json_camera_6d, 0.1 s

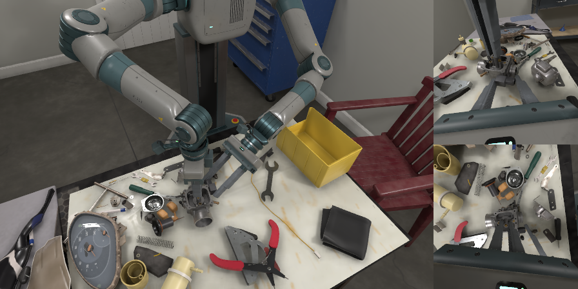R -55 130 838, 0 68 74, 1 -74 68, 14. L -17 132 920, -68 73 4, -60 -59 54, 54. Camera 815, 1 -68 -74
{"right": {"position": [-0.055, 0.130, 0.838], "rotation": [-1.000, -0.009, 0.004, 0.010, -0.736, 0.677], "gripper": 0.014}, "left": {"position": [-0.017, 0.132, 0.920], "rotation": [-0.416, -0.341, -0.843, -0.601, -0.593, 0.536], "gripper": 0.054}}

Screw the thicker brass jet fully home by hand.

{"right": {"position": [-0.054, 0.129, 0.837], "rotation": [-0.966, 0.189, -0.176, -0.258, -0.708, 0.658], "gripper": 0.014}, "left": {"position": [-0.017, 0.132, 0.920], "rotation": [-0.418, -0.339, -0.843, -0.600, -0.594, 0.536], "gripper": 0.048}}
